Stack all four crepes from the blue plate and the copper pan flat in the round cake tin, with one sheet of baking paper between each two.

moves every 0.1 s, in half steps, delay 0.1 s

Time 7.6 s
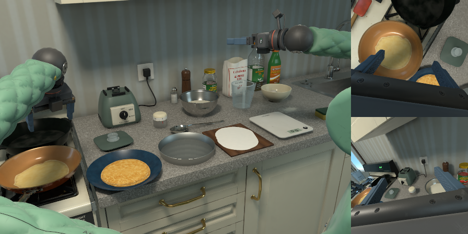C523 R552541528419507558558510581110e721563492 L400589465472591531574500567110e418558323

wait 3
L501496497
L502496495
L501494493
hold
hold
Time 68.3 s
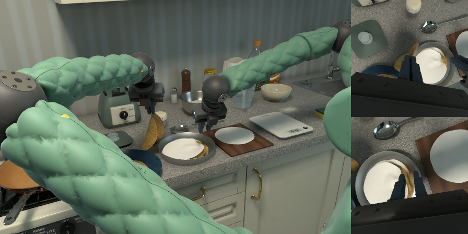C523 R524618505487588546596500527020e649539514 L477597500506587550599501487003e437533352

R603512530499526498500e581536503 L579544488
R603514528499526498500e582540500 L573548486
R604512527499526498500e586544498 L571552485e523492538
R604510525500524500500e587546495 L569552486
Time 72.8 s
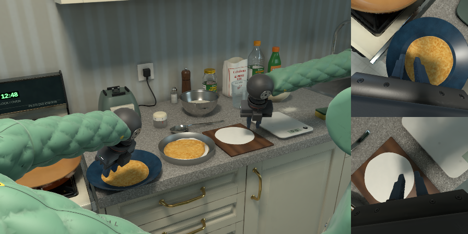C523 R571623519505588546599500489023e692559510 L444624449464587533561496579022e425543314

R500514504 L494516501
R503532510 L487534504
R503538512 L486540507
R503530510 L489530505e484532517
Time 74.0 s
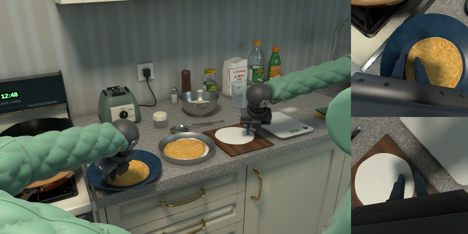C523 R571632522505588547599500490023e692562512 L441633451464587533561496579021e421552318

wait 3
R499500498500500500494 L500502500500500500494
R496500500 L503502501
R493500499500500500487 L504502503500500500488
R493500499 L504502503
R493500499502500499495 L504504503500500500495
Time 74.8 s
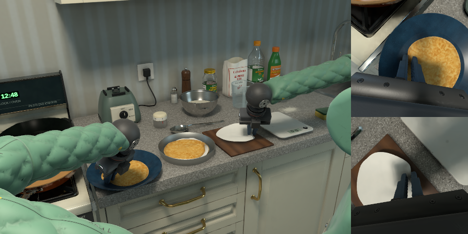C523 R571632522504588547599501489009e691562512 L442633452464587533561495579009e421552318

R493500499 L504504505
R493500499 L504504503
hold
hold
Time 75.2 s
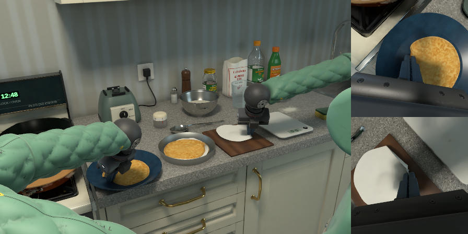C523 R569632523505588547599500489002e690561512 L442633453463587534561495579002e421551320

hold
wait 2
R496476497 L506480508500504500500
R492450497 L513452518498510501500
R488418497 L523422529498516501500e515470517
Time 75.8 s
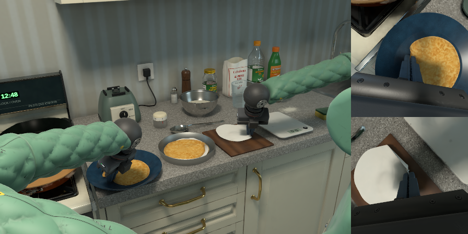C523 R569631523505588547599500489002e689560512 L443632454464587534562496578002e421551320

R488402497500498500500 L529404532500520500500e518464518
R486392498e486462489 L531396536501522502500e519466520
R483392497500498500500e480460490 L529396537501524502500e516472523
R476396496e472456489 L524414535500530500500e510484520
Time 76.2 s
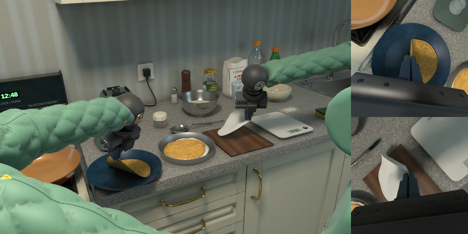C523 R566613523504588547600500490002e689553509 L448615461468587537572497570002e425544322

R467402492500496500500e463448489 L520428532500534500500
R445424478500486500500e448450494 L519438529499538503500
R425444465502476499500e435452498 L519440531500538504500
R410466457502470499500e424456504 L520450532501538502500
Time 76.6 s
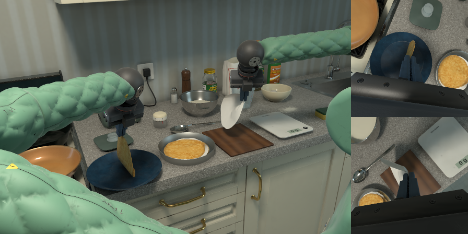C523 R559594521502588547600500495002e683543506 L453599468476587543586498551002e427541324

R406478453503468501500e419460506 L522460536501536502500
R403486452501468502500e415466508 L530476552501530502500
R403490452501470502500e412470507 L538492568501522502500
R406502457500474500500e407476505 L534506566500514500500
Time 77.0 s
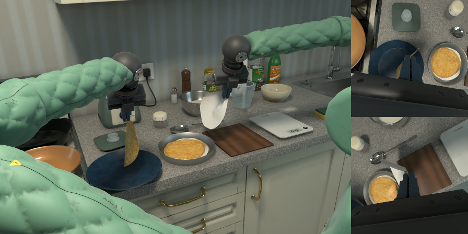C523 R540589512492588547599500516002e669534507 L457591477486587548596500529001e427541330

R405510460500478500500e402480505 L525506548500508500500
R406516459501482502500e402486508 L513504522
R414516460501484502500e408490507
R431514469501488502500e423496506
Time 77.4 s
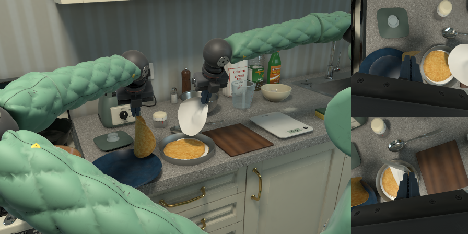C523 R520591505485588546595500532002e651529507 L463593488489587548598500522001e429541340

R454508478501492502500e444502505
R477504489
R494500496500498500500
R502498499500498500500
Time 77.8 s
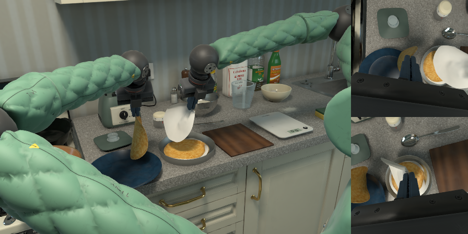C523 R509594500482587545593500537002e641528507 L462593487489587549598500522001e429541340

L502498499
hold
hold
hold
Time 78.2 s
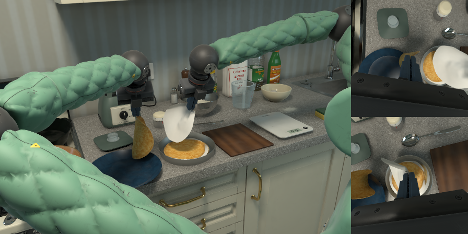C523 R509594500482587545592500538002e641528507 L463593487489587549598500522001e429541340

L504498498
hold
hold
hold
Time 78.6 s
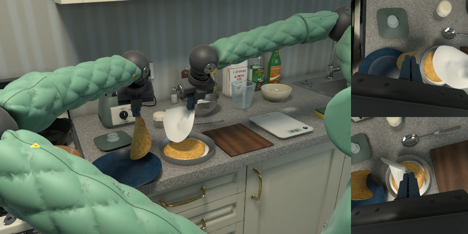C523 R509594500482588545592500538002e641528507 L463593487489587549598500522001e429541341

hold
hold
hold
hold
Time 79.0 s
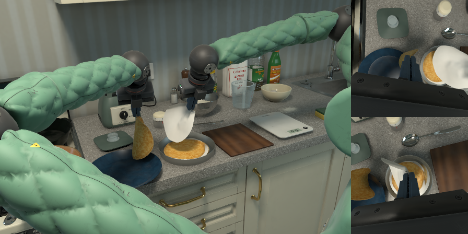C523 R509594500482588545592500538002e641528507 L463593487489587549598500522001e429541341

hold
hold
hold
hold
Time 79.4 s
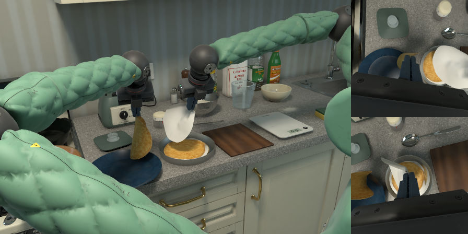C523 R509594500482588545592500538002e641528507 L463593487489587549598500522001e429541341

hold
hold
hold
R490508480
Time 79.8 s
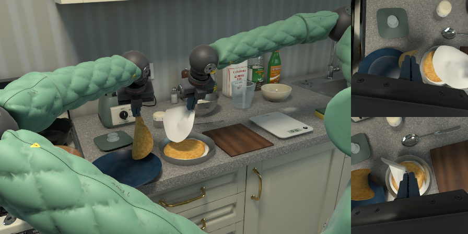C523 R509594500482588545592500538002e641528507 L463593487489587549598500522001e429541341

R482522462
R476532451
R480534454e449504505
R491536469e461512510
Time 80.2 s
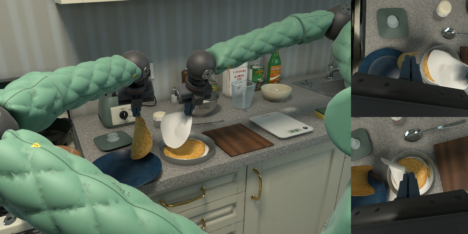C523 R506598494482587545592500538002e635526506 L463593487489587548598500522001e429541341

R503538488e478518513
R517538507e499524516
R528540517e512530521
R534538524e518532523
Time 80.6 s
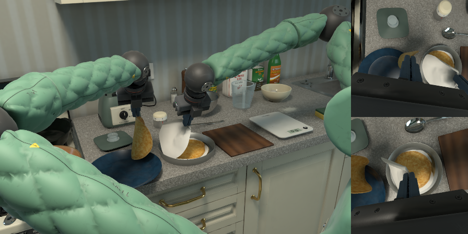C523 R506606491482587545592500538002e632528507 L463593487489587549598500522001e429541341

R532540524e518532523
R528544520e511532522
R521544516e506530522
R519544511e501528520
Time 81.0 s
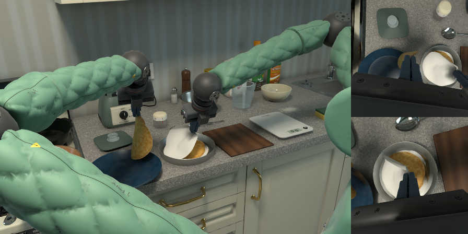C523 R512615496482587545592500538002e637533511 L463593487489587549598500522001e429541341

R515540508
R509522505
hold
hold
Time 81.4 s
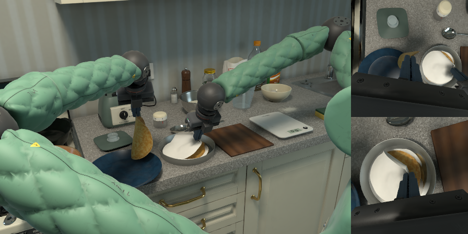C523 R515623498482588545592500538002e639537513 L463593488489587548598500522001e429541341

hold
hold
hold
hold
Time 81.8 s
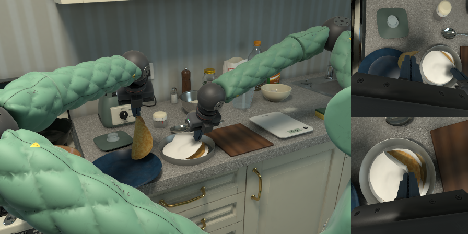C523 R515623498482587545592500538002e639537513 L463593487489587549598500522001e429541341

hold
R502514499
R502530499500500500507
R503536501
R502528499500500500520
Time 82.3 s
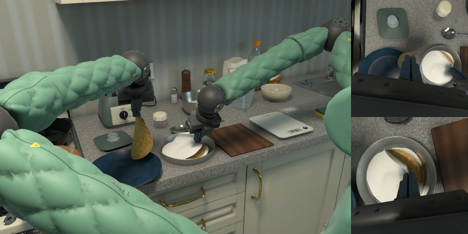C523 R515626499482588545592500538002e638538514 L463593487489587549598500522001e429541341

R504514498
hold
R501492497e495512507
R499486498
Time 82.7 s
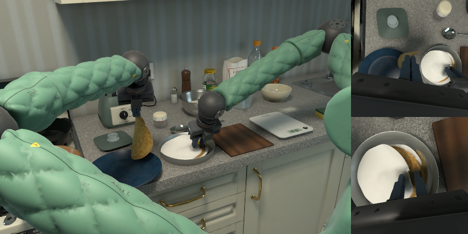C523 R515630499482588545592500538022e637539515 L463593488489587548598500522001e429541341

R501466502
R502446504
R502440504
R502450504e505494497
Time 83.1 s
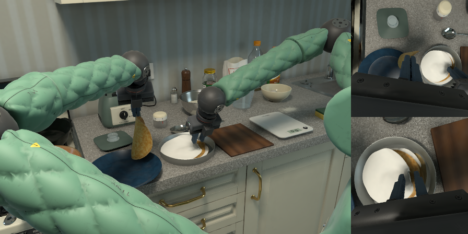C523 R515625500482588545592500538022e639537514 L463593488489587548598500522001e429541341

R501468502
hold
hold
hold
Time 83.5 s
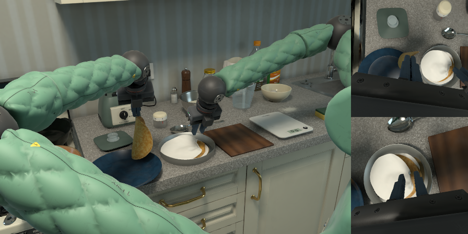C523 R515618500482588545592500538022e641536513 L463593487489587548598500522001e429541341

hold
hold
hold
hold
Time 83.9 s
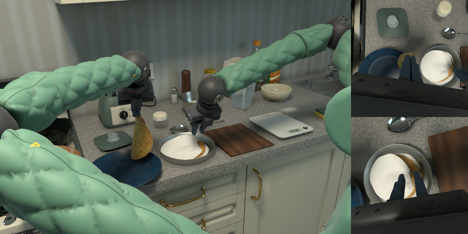C523 R515618500482588545592500538022e641536512 L463593487489587549598500522001e429541341

hold
hold
hold
hold
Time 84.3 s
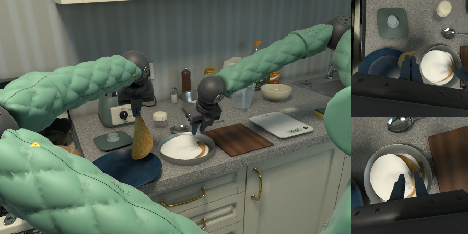C523 R515618500482588545592500538022e641536512 L463593488489587548598500522001e429541341

hold
hold
hold
hold
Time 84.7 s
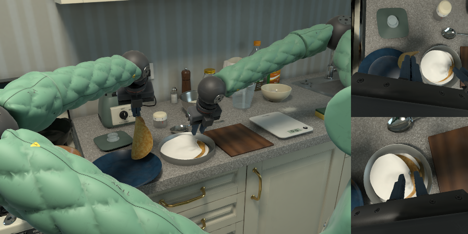C523 R515618500482588545592500538022e641536512 L463593488489587549598500522001e429541341

hold
hold
R526488503500500500503
R553478508500500500511 L504498498
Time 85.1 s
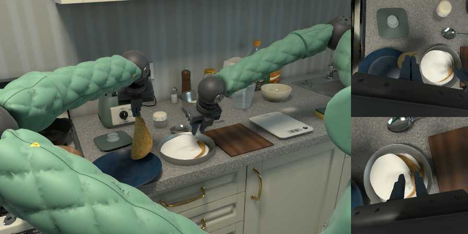C523 R516618500482588545592500538022e641536512 L463593488489587549598500522001e429541341

R583466511e588520502 L526502503
R600462514500500500519e605530500 L551508509
R608460516e616538497 L571520514
R609462518500500500508e615540490 L579528517
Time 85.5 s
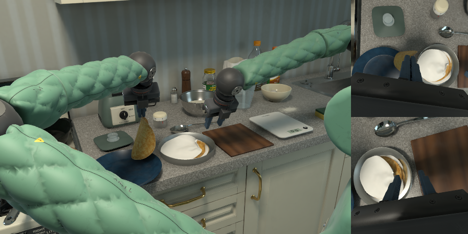C523 R533612503481587545592500538042e659539512 L469594489489587549598500522001e430539343

R604462516e612546488 L582534518
R601460515500500500507e608552485 L579536515
R600460514e605560482 L580542514
R595462512502502499503e594562483 L578542513
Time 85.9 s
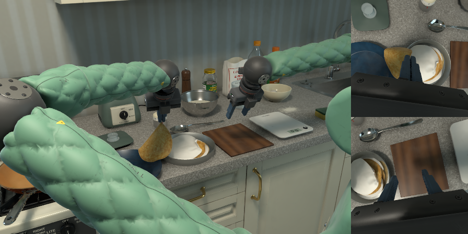C523 R554604507481587544592501539057e685548509 L486602493489587548597500522001e435537353

R573470509 L573548513
R552478506 L571554512
R525488501499500498500 L569556513
L566556512
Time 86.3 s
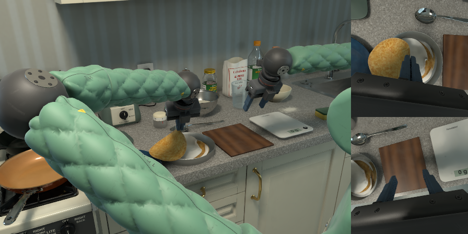C523 R568599509481587545592500538060e701559505 L501613496489587548597500522001e439537364

L566556512e529510568
L565558510
L555552509
L540542505
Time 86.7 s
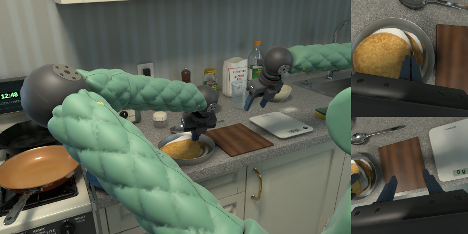C523 R568599509481588545592500538060e702559505 L514625499489587548598500522001e445538377

L523530502
L513522500
L505512497
hold
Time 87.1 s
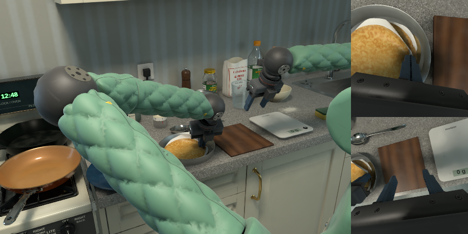C523 R568599509482588545592500538060e702559505 L519632500489587549598500522001e447540383

hold
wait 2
L499498498500500500521
L499494498
L499492498
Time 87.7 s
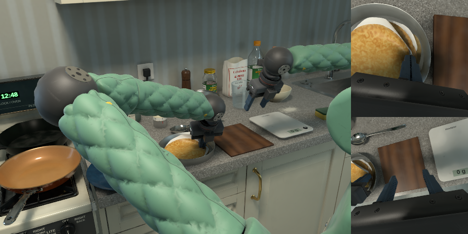C523 R568599509481588545592500538060e702559505 L519632500489587549598500522001e447540383

L501484497
L500466496e505490497
L500446496e507482492
L501440497e505484491
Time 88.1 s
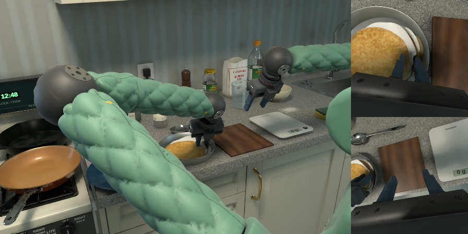C523 R568600509481588545592500538060e702559505 L519629500489587548598500522022e448539382

L501448497e504490494
L499470498
hold
L499496498
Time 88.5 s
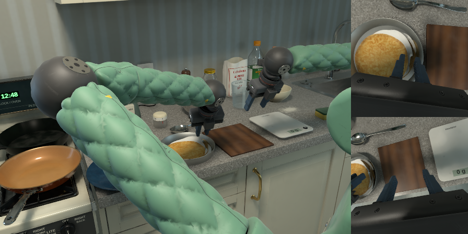C523 R568599509481588545592500538060e702559505 L519619500489587549598500522022e449535379

hold
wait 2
L500496496
hold
hold
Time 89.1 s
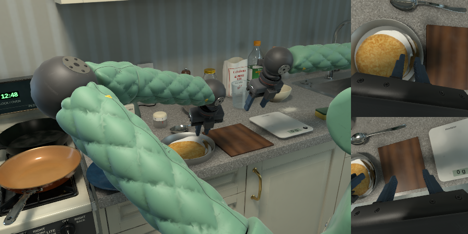C523 R568599509481588545592500538060e702559505 L519619500489587548598500522022e449535379

hold
L502474490500500500508
L504450480500500500521
L507432459
L511432441500500500512e497470457
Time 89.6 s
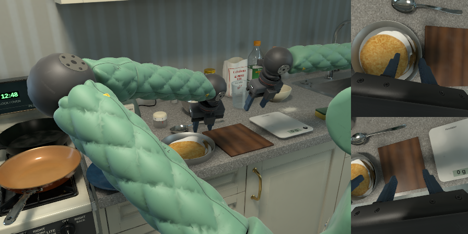C523 R568599509481588545592500538060e702559505 L520613498489587548598500522043e449533377

L516432428e498468450
L518438422500500500510e497470448
L517442421e494476447
L516448428500500500504e495480453
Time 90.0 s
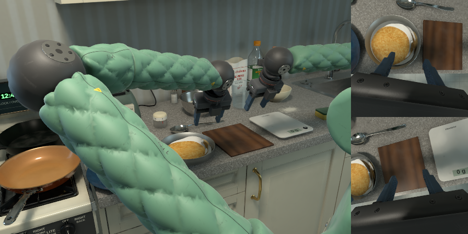C523 R568599509481587545592500538060e702559505 L523600483489587549598500522066e448526365

L512460443e497488466
L508472461e498494479
L503486479
hold
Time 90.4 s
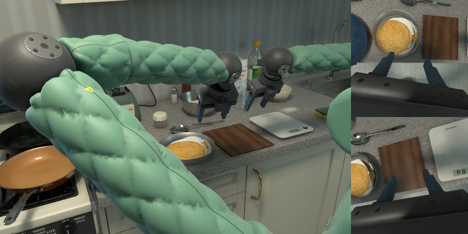C523 R568599509481588545592500538060e702559505 L525593473489586549598500522070e448521355

L501496497
hold
hold
hold
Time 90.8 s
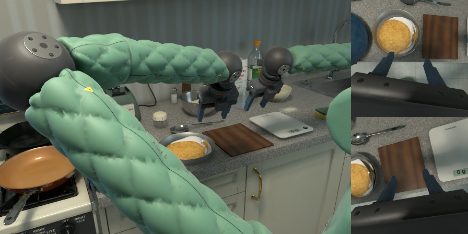C523 R568599509481588545592500538060e702559505 L525593473489587549598500522070e448521355

hold
hold
hold
hold
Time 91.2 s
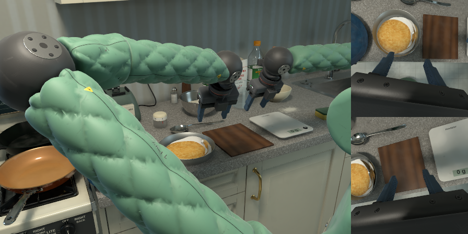C523 R568599509481588545592500538060e702559505 L525593473489587549598500522070e448521355

hold
hold
hold
hold
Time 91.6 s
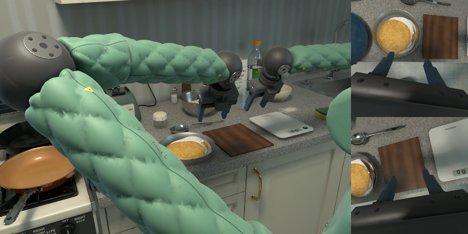C523 R568599509481588545592500538060e702559505 L525593473489587549598500522070e448521355

done
